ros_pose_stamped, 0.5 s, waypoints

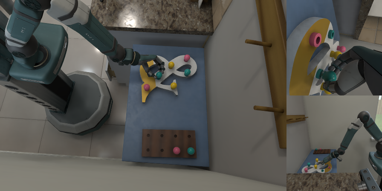R 645 35 59, 64 -49 -59, 60 80 0, 25, tips 16 25 125, 24 65 125, 7 65 125. Base. Camera 633 -366 895, -5 31 -95, 99 16 0
pose: {position: {x: 0.6449, y: 0.0349, z: 0.0594}, orientation: {x: 0.283, y: 0.845, z: -0.145, w: 0.429}}
gripper: {position: 0.0250}
thumb: {thumb_x: 0.0157, thumb_y: 0.0250, thumb_z: 0.1246}
index: {index_x: 0.0238, index_y: 0.0649, index_z: 0.1252}
middle: {middle_x: 0.0068, middle_y: 0.0651, middle_z: 0.1255}
base: {forward: 0.0000, left: 0.0000, turn_left: 0.000}

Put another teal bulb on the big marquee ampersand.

pose: {position: {x: 0.6450, y: 0.0345, z: 0.0562}, orientation: {x: 0.285, y: 0.843, z: -0.148, w: 0.431}}
gripper: {position: 0.0108}
thumb: {thumb_x: 0.0157, thumb_y: 0.0280, thumb_z: 0.1246}
index: {index_x: 0.0238, index_y: 0.0639, index_z: 0.1252}
middle: {middle_x: 0.0068, middle_y: 0.0641, middle_z: 0.1255}
